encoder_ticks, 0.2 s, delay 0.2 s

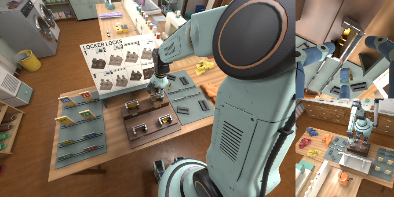R joints -11 17 110 0 46 -1, 429 89 182, 0 2 -100, 98 21 0, 59, tips 0 -26 146, 38 22 149, -37 21 149. Torso joints 280. Base. Camera 43 200 715, 55 -8 -83, -14 -99 0
1924,2239,3301,2043,2566,2035,59,0,-26,146,38,22,149,-37,21,149,280,0,0,2048

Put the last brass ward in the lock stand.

1939,2247,3283,2046,2575,2086,37,0,-26,147,24,14,148,-21,12,149,280,0,0,2048
